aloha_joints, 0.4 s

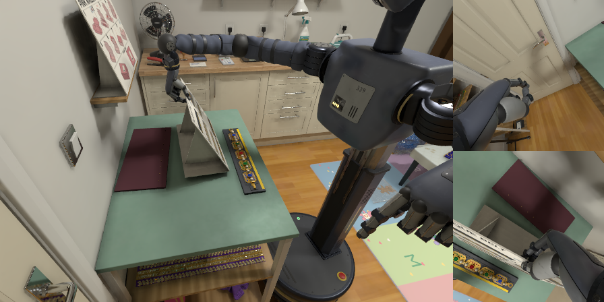R joints 89 55 -82 64 88 -101 21, 535 -429 272, -66 13 -74, 73 -14 -67, 0, tips 15 40 124, 24 52 126, 5 53 125, -10 43 56, -22 42 51. L joints 70 95 -38 127 90 -84 34, 398 384 414, 0 0 -100, -100 0 0, 0, tips 33 -78 94, 28 -110 121, 5 -40 64, -10 -38 59, -22 -37 55. Torso joints 774. Base. Camera 729 474 718, -31 -72 -62, -93 37 3
[1.224, 1.661, -0.662, 2.218, 1.579, -1.459, 0.592, 0.00, 0.033, -0.078, 0.094, 0.028, -0.110, 0.121, 0.005, -0.040, 0.064, -0.010, -0.038, 0.059, -0.022, -0.037, 0.055, 1.555, 0.956, -1.430, 1.116, 1.541, -1.768, 0.360, 0.00, 0.015, 0.040, 0.124, 0.024, 0.052, 0.126, 0.005, 0.053, 0.125, -0.010, 0.043, 0.056, -0.022, 0.042, 0.051, 0.774, 0.000, 0.000, 0.000]

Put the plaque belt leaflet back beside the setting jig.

[1.224, 1.662, -0.662, 2.218, 1.579, -1.458, 0.591, 0.00, 0.033, -0.078, 0.094, 0.028, -0.109, 0.122, 0.006, -0.040, 0.065, -0.010, -0.038, 0.058, -0.022, -0.037, 0.055, 1.505, 0.964, -1.428, 1.125, 1.534, -1.719, 0.380, 0.00, 0.021, 0.072, 0.107, 0.018, 0.031, 0.116, 0.005, 0.038, 0.116, -0.010, 0.043, 0.056, -0.021, 0.041, 0.052, 0.774, 0.000, 0.000, 0.000]
